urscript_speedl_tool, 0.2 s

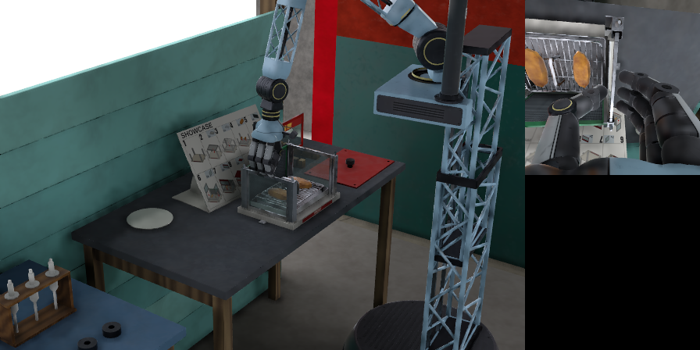R 20 1082 2514, -5 100 -7, -57 -8 -82, 16, tips 0 -21 176, 30 18 178, 0 18 178, -30 18 178. Base. Camera 1275, 0 40 92, 100 0 0

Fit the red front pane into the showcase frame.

speedl(in_tool([-0.055, -0.112, -0.086, 0.00, -0.02, 0.11]), a=5)
rq_move(228)
set_thumb([0.000, 0.000, 0.000])
set_index([0.000, 0.000, 0.000])
set_middle([0.000, 0.000, 0.000])
set_ring([0.000, 0.000, 0.000])
set_base([0.000, 0.000, 0.00])
